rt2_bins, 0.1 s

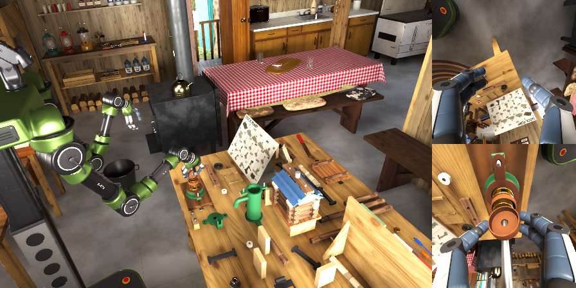R 650 -14 172, 10 36 -93, -96 27 0, 47, tips 0 -32 146, 12 33 147, -12 30 146. L 520 372 374, 29 0 -96, 69 69 21, 62, tips 0 40 145, 12 -39 146, -12 -39 147. Base. Camera 77 -1214 1190, 44 72 -54, 83 -56 -7

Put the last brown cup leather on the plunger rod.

0 127 128 125 128 128 128 167 128 128 128 128 128 128 128 128 128 128 128 128 128 128 128 128 128 128 128 128 128 128 128 128 128 128 128 128
